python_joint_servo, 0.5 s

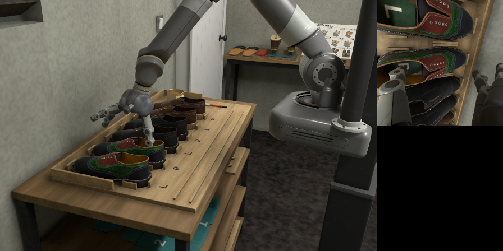R joints -22 36 5 106 -28 22 28, 633 249 119, 33 7 -94, 92 19 34, 152, tips 0 -93 176, 30 124 157, 0 90 178, -30 125 157. Torso joints 852. Base. Camera -135 1151 641, 46 -80 -39, -86 -50 2
arm.servo_j([-0.376, 0.635, 0.086, 1.853, -0.493, 0.391, 0.489])
arm.gripper.move(0.152)
arm.move_thumb(0.000, -0.093, 0.176)
arm.move_index(0.030, 0.124, 0.157)
arm.move_middle(0.000, 0.090, 0.178)
arm.move_ring(-0.030, 0.125, 0.157)
torso.move(0.852)
base.move(0.000, 0.000, 0.000)

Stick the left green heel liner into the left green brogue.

arm.servo_j([-0.392, 0.671, 0.065, 1.850, -0.495, 0.350, 0.517])
arm.move_ring(-0.030, 0.124, 0.157)
